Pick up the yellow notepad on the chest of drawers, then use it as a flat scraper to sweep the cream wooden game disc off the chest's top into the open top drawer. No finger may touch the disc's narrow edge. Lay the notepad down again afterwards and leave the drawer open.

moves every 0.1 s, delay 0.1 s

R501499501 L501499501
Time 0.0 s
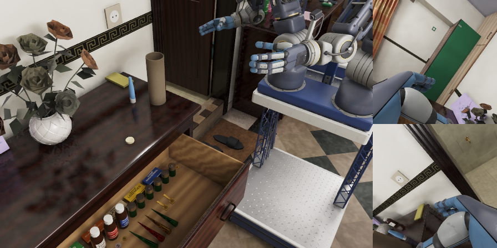C540 R526640575436509424430533563081t513490603i518589604m503590605r489590602e574557560 L544589422404505528528508596081t513510603i518411604m503411605r489410602e647545474

Rm500499500
Ri498500500m500484499r500491501
R501500500i496500500m500463488r500464495
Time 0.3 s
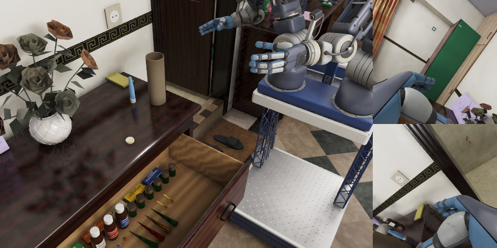C540 R526640575436509424430533563081t513490603i518589604m503589605r489590602e574557560 L544589422404505528528508596081t513510603i518411604m503411605r489410602e647545475

Ri496500500m501453468r502446473
Ri497500500m502465463r502457456
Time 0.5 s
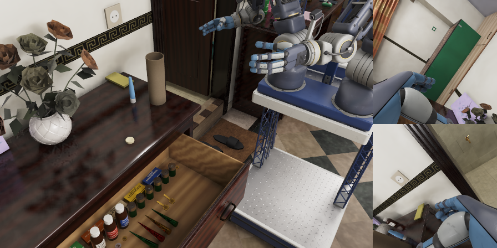C540 R526640575436509424430533563073t513490603i515589604m503562599r489565601e574557560 L544589422404505528528508596081t513510603i518411604m503411605r489410602e647545475

Rr502481461
Rr501497479
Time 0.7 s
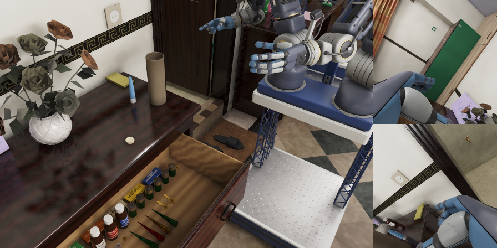C540 R526640575436509424430533563061t513490603i513589604m505538572r491534569e574557560 L544589422404505528528508596081t513510603i518411604m503411605r489410602e647545475

Rm500499494
Rt500501500i500499500m500500496r500500497
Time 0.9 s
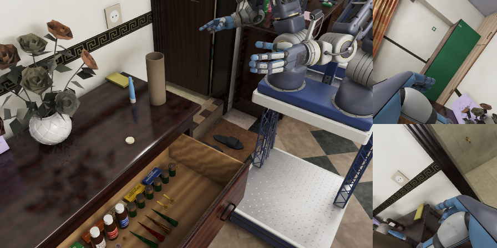C540 R526640575436509424430533563060t513489603i513589604m505536566r492534557e574557560 L544589422404505528528508596081t513510603i518411604m503411605r489410602e647545475

R498500500501498500500t500505501i500496501m500500497
R494500498504496500500t500506501i500494501
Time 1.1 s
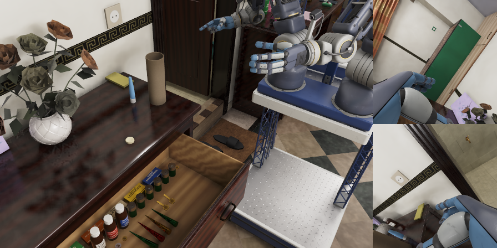C540 R526640575436509424429533563059t513490603i513588604m505536563r492534556e574557560 L544589422404505528528508596081t513510603i518411604m503411605r489410602e647545475

R490500495507494500500t500509502i500492502m500500499
R488501494509491500500t500502500i500498500
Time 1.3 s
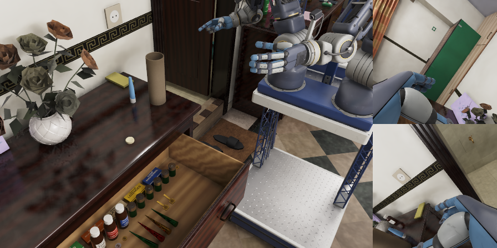C540 R524641574439512422427530561053t513495604i513584605m505536563r492534555e573557560 L544589422404505528528508596081t513510603i518411604m503411605r489410602e647545475

R485502493511489499500
R483502492512489499500
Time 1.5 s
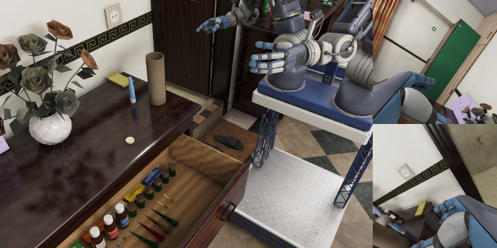C540 R521641572445518418423526558049t513497605i513581605m505537562r492534555e572557559 L544589422404505528528508596081t513510603i518411604m503411605r489410602e647545475

R482501492513488500500
R482502493513488500500
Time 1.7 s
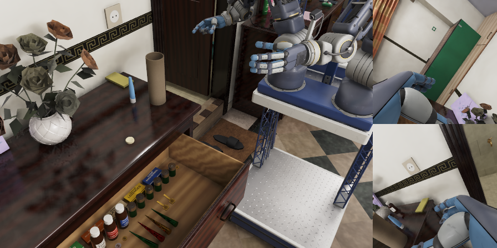C540 R517642570453527416418521553051t513496604i513583605m505537562r492534555e570557557 L544589422404505528528508596081t513510603i518411604m503411605r489410602e647545475

R482502493513488499500
R482502492513488499500
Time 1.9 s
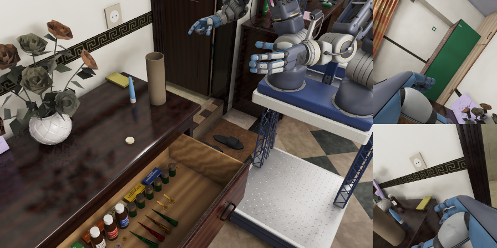C540 R513643568461535415413516547051t513496604i513583605m505537562r492534555e568557556 L544589422404505528528508596081t513510603i518411604m503411605r489410602e647545475

R482502492513488500500
R482502493513488500500
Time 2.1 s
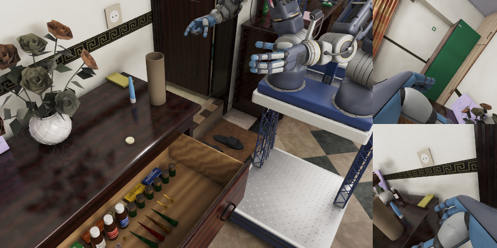C540 R509644567469544416409512540051t513496604i513583605m505537562r492534555e567557554 L544589422404505528528508596081t513510603i518411604m503411605r489410602e647545475

R482502494514488500500
R482502494514488500500
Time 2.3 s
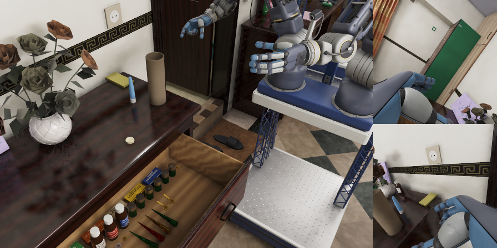C540 R505645565477553418406509532051t513496604i513583605m505537562r492534555e565557552 L544589422404505528528508596081t513510603i518411604m503411605r489410602e647545475

R482503494513488500500
R482503494513488501500
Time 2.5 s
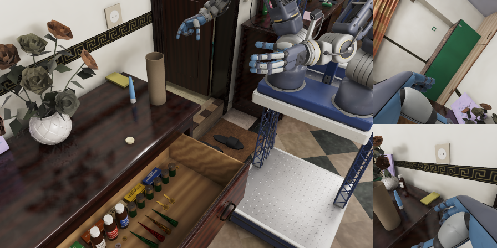C540 R501646564485561422403506524051t513496604i513583605m505537562r492534555e563558550 L544589422404505528528508596081t513510603i518411604m503411605r489410602e647545475

R482503494513488501500
R482503494514488501500
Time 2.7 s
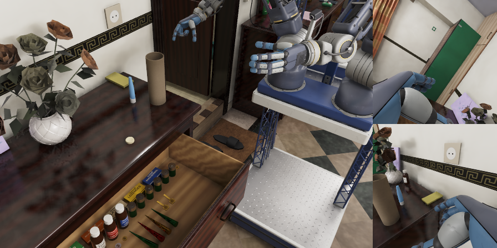C540 R497647562491569428401503515051t513496604i513583605m505537562r492534555e561558549 L544589422404505528528508596081t513510603i518411604m503411605r489410602e647545475

R481503495514489501500
R481503496513489501500
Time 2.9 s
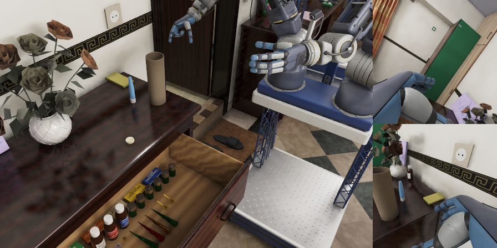C540 R493648561497576435400501506051t513496604i513583605m505537562r492534555e559559548 L544589422404505528528508596081t513510603i518411604m503411605r489410602e647545475

R482504496513488502500
R482504495514488502500
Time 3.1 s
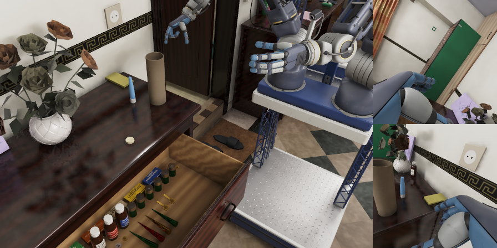C540 R489649560502582443400500498051t513496604i513583605m505537562r492534555e557560546 L544589422404505528528508596081t513510603i518411604m503411605r489410602e647545475

R481505496514489502500
R481505496513489503500
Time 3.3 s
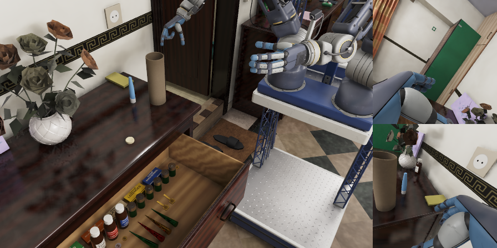C540 R485651560505588452401500488051t513496604i513583605m505537562r492534555e554560545 L544589422404505528528508596081t513510603i518411604m503411605r489410602e647545475

R481506496513488503500
R480506496513488503500
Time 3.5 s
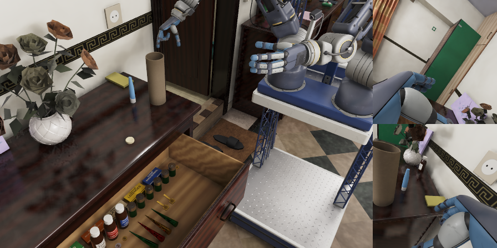C540 R480652559507592462402499480051t513496604i513583605m505537562r492534555e552562543 L544589422404505528528508596081t513510603i518411604m503411605r489410602e647545475

R479507496513489504500
R479507496513489505500
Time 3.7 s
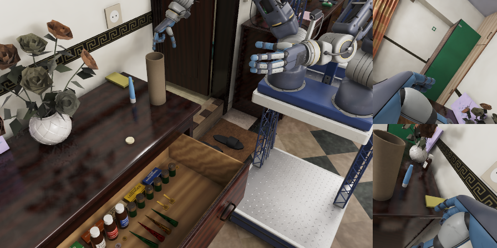C540 R476654558508596472404499470051t513496604i513583605m505537562r492534555e549563542 L544589422404505528528508596081t513510603i518411604m503411605r489410602e647545475

R479508496513489505500
R479509496513488505500
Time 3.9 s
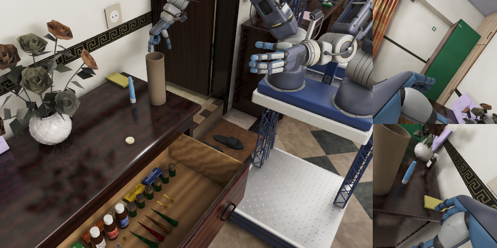C540 R471656558506598482407499462051t513496604i513583605m505537562r492534555e546565541 L544589422404505528528508596081t513510603i518411604m503411605r489410602e647545475

R478511495513488506500
R477511495513489507500
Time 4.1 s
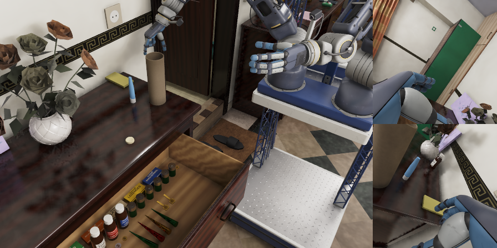C540 R466659557504600493411500454051t513496604i513583605m505537562r492534555e544567540 L544589422404505528528508596081t513510603i518411604m503411605r489410602e647545475

R476512494512489507500
R474513493511489507500
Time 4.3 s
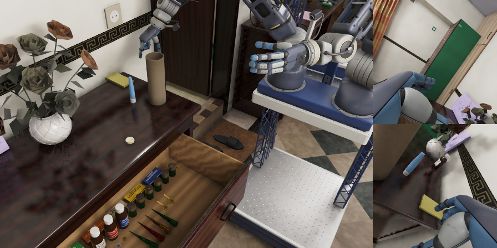C540 R460661556499600503416500446051t513496604i513583605m505537562r492534555e541569539 L544589422404505528528508596081t513510603i518411604m503411605r489410602e647545475

R473516491511489508500
R473517490511489509500
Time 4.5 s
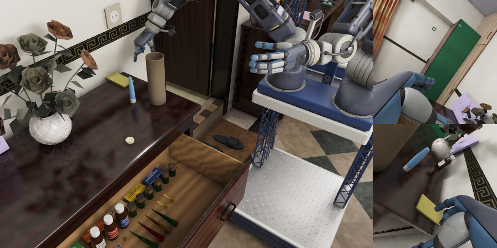C540 R454665554493599511421501439051t513496604i513583605m505537562r492534555e537572538 L544589422404505528528508596081t513510603i518411604m503411605r489410602e647545475

R473517489510489510500
R473516488509490509500
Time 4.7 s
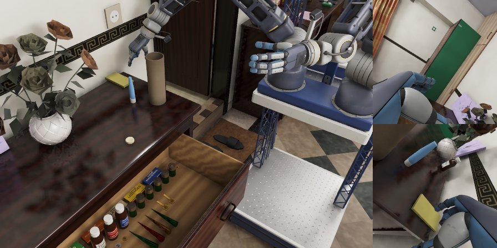C540 R447669552485597518426501433051t513496604i513583605m505537562r492534555e534576538 L544589422404505528528508596081t513510603i518411604m503411605r489410602e647545475

R477515488507491508500
R480513489506492507500
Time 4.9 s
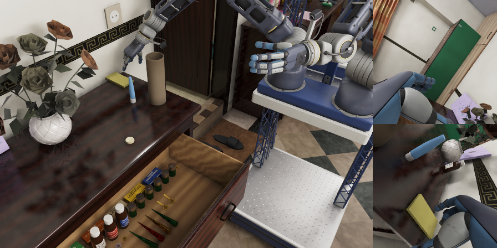C540 R441673549477595523431501427051t513496604i513583605m505537562r492534555e531580539 L544589422404505528528508596081t513510603i518411604m503411605r489410602e647545475

R484510492504494506500
R488508493503496505500
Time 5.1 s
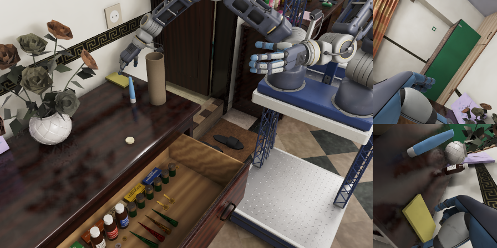C540 R436675547471592525436501424051t513496604i513583605m505537562r492534555e529583539 L544589422404505528528508596081t513510603i518411604m503411605r489410602e647545475

R494504496502498503500
R498501498
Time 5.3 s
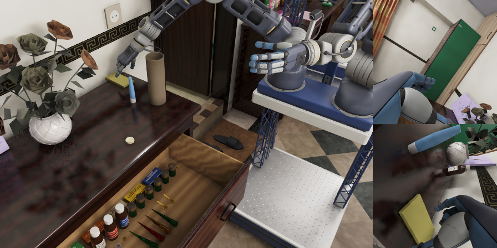C540 R434677546468591526437500422051t513496604i513583605m505537562r492534555e527586540 L544589422404505528528508596081t513510603i518411604m503411605r489410602e647545475

hold
hold
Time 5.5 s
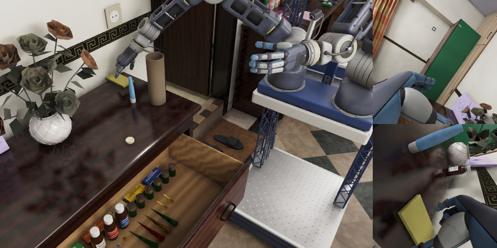C540 R433677545467591526438500422051t513496604i513583605m505537562r492534555e527586540 L544589422404505528528508596081t513510603i518411604m503411605r489410602e647545475

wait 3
R502498501
R502497501
hold
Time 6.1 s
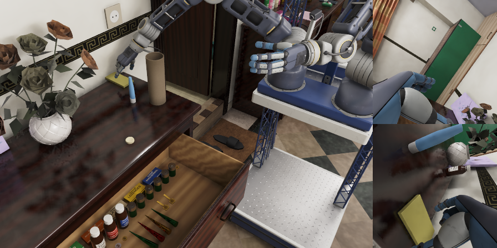C540 R433677546467591526438500422051t513496604i513583605m505537562r492534555e527586540 L544589422404505528528508596081t513510603i518411604m503411605r489410602e647545475

hold
R501500500
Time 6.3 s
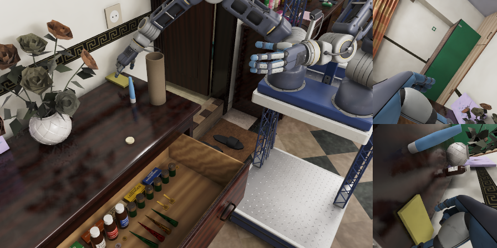C540 R434677546467591526438500422051t513496604i513583605m505537562r492534555e527586540 L544589422404505528528508596081t513510603i518411604m503411605r489410602e647545475

R500505496
R498511492500499500500
